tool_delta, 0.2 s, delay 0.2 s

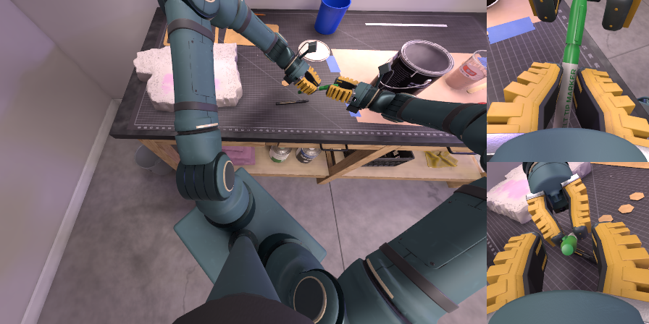R 315 426 445, -76 18 62, 65 16 74, 41. L 262 461 480, 78 41 -48, -53 0 -85, 8. Camera 579, 0 93 36, 100 0 0

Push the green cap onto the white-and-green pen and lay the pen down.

R512500478500495494499 L498502502500498499495
